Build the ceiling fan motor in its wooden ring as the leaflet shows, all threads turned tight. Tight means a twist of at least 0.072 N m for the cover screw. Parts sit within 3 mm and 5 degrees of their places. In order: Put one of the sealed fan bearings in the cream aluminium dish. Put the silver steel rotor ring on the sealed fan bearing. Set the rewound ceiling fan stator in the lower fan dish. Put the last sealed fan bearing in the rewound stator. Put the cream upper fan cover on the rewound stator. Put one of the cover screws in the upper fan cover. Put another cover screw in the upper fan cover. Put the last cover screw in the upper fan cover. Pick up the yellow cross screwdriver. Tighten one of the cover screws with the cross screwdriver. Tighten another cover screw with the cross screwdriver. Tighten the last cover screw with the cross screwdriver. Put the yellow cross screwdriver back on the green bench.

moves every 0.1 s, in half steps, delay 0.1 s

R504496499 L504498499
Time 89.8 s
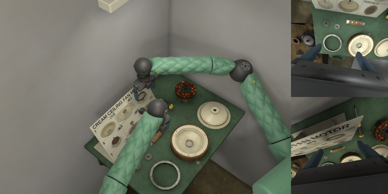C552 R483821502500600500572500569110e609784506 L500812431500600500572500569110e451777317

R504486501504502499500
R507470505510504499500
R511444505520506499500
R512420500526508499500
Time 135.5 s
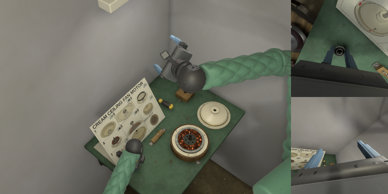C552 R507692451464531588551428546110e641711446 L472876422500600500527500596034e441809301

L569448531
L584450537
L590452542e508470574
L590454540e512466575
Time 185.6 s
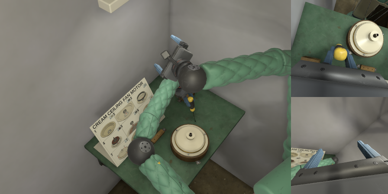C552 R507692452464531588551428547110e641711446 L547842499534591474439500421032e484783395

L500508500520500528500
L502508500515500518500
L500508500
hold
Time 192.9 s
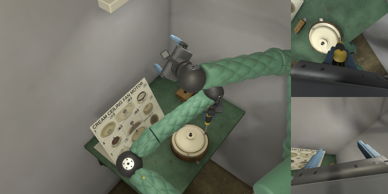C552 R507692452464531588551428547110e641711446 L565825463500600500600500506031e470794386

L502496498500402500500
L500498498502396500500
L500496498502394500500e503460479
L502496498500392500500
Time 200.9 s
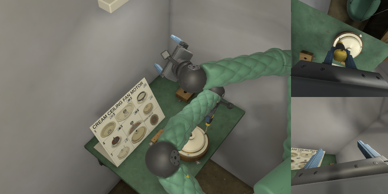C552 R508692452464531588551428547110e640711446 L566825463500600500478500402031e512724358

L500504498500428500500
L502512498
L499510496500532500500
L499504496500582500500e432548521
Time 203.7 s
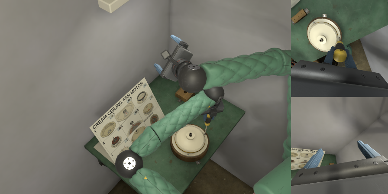C552 R507692452464531588551428547110e641711446 L566827463500600500600500492031e470791384

hold
hold
L500502498
L500494498
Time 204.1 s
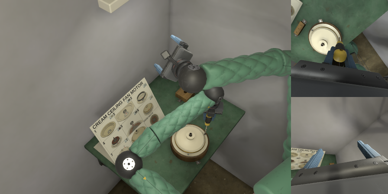C552 R508692451464531588551428547110e641711446 L566827463500600501599500488031e470791384

L500488498498494500500
L500486498498456500500
L502490498500414500500e504464485
L501494496502394500500e505454479
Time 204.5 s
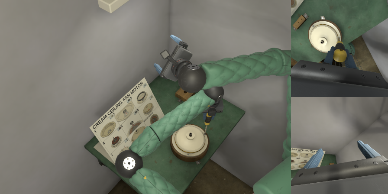C552 R507692452464531588551428547110e641711446 L565825463500600499598500521031e471786382

L501496496502390500500
L499498496500388500500e508460481
L500498498500390500500
L500496500500390500500e513452480
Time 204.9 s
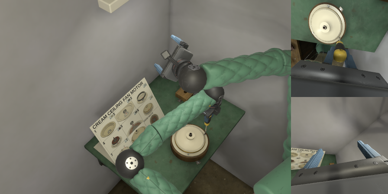C552 R507692452464531588551428547110e641711446 L565825462500600500552500586031e473775378

L502496498500390500500
L503494496500392500500e517452480
L504496497500390500500
L502496498500390500500e526448480
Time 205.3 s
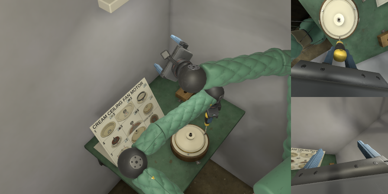C552 R508692451464531588551428547110e641711446 L566825462500600500462501593031e478763373

L502498498500392500500
L502496498502390502500e532446480
L502496498500394502500
L502496498500390500500e540444483
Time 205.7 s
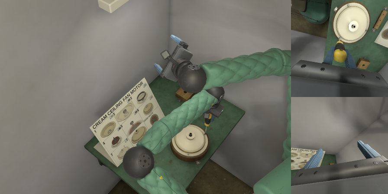C552 R507692452464531588551428547110e641711446 L566825462500600500411500545031e486750368

L502498500500390500500
L502496500500390500500e550442483
L502496500500390500500
L502496498500390502500
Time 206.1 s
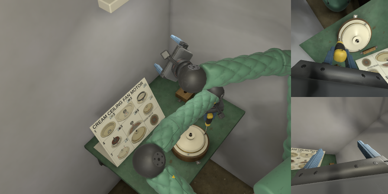C552 R508692452464531588551428547110e641711446 L566825463501600500406500465031e497736363

L502498498500390502500e567444485
L502496500500390500500
L500494500500392500500
L500496498500392500500e582450491
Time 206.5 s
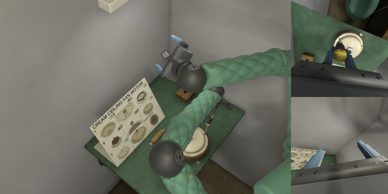C552 R508692452464531588551428547110e640711446 L566825463500600500462500407031e513724358

L500498498500398502500
L500506498500436502500
L502512498500486500500
L500510498500542500500
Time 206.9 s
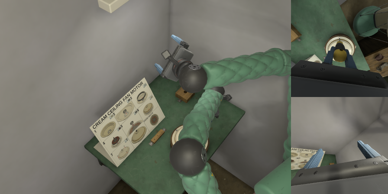C552 R508692452463531588552428547110e640711446 L566827463500600500509500400031e525717357

L500504498500588500500
L497504496502608498500
L499504496502612498500e402568525
L499504496502612498500
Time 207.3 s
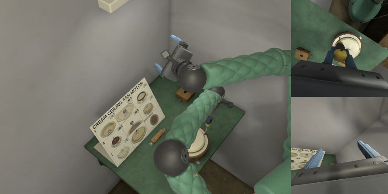C552 R507692452464531588551428547110e640711446 L566827463499600500432499426031e508727360

L501504496500610498500
L501504496500610498500e425576528
L501504496500610498500
L499504496500612498500
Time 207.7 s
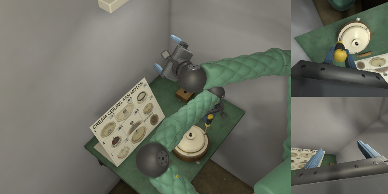C552 R508692452464531588551428547110e641711446 L566827462499600501400499499031e493740364

L499504496498610498500e439578530
L500504498498612498500
L499504496498614500500e452576531
L499504496498612498500
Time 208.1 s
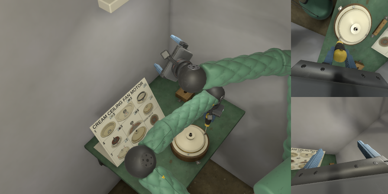C552 R507692452464531588551428547110e641711446 L566827462499600501424499565031e483754370

L497504496498610498500e459574528
L498504498498612498500
L498504498498612500500e467574527
L500504498500612500500
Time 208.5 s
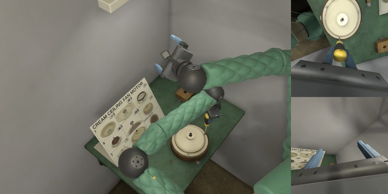C552 R507692452464531588551428547110e641711446 L566827462500600500496500600031e476767374

L500504498500610500500e475568526
L500504498498610500500
L500504498498612500500e481566525
L500504498498612498500
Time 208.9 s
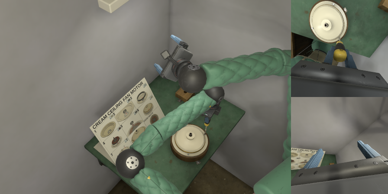C552 R508692452464531588551428547110e641711446 L566827463499600501577500563031e473779379

L500504498498612498500e483566522
L500504498498612500500
L500504498498602500500
L500504498498566500500
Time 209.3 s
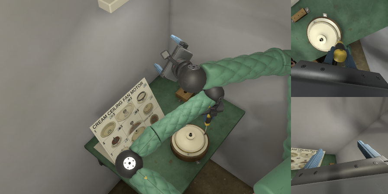C552 R508692452464531588551428547110e641711446 L566827463500600500600500493031e471790384

hold
hold
L500504498500502500500
hold
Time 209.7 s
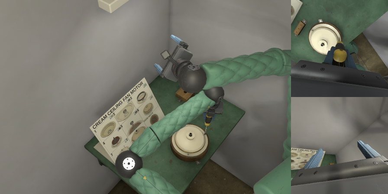C552 R508692451464531588551428547110e641711446 L566827463500600501599500488031e470792384

L500502498
L500494498e500500498
L500488498498494500500
L500486498500454500500
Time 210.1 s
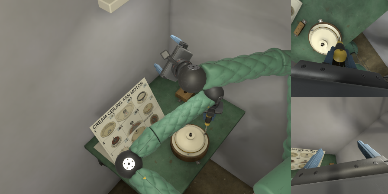C552 R507692452464531588551428547110e641711446 L565826463500600500599500490031e471791384

L501490496500414500500e502466484
L501496496500396500500e506458481
L500496498500392500500
L500496498500392500500e508458481
